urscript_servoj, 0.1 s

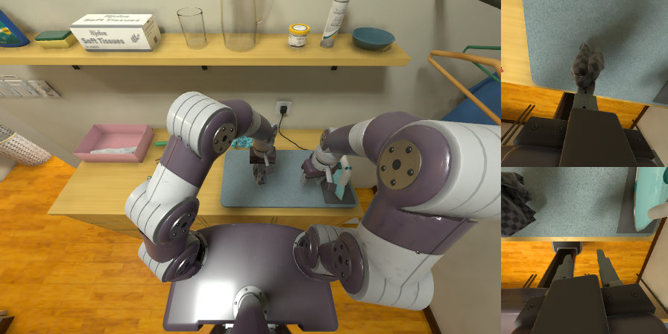R joints 7 -14 30 123 0 40 -18, 301 -222 1123, 0 0 -100, 18 -98 0, 46. L joints -36 22 19 97 0 42 36, 385 -44 1075, 0 0 -100, 0 -100 0, 2. Torso joints 810. Base. Head 0 57. Camera 11 -1 1673, 54 0 -84, 0 -100 0
servoj([0.1308, -0.2449, 0.5264, 2.1540, -0.0039, 0.7015, -0.3091]) # right
rq_move(129) # right
servoj([-0.6243, 0.3895, 0.3322, 1.6850, -0.0053, 0.7338, 0.6263]) # left
rq_move(249) # left
set_torso([0.810])
set_base([0.000, 0.000, 0.0000])
set_head([0.0014, 1.0000])

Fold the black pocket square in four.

servoj([-0.6301, 0.3995, 0.3564, 1.7000, -0.0019, 0.6838, 0.6295]) # left
rq_move(244) # left
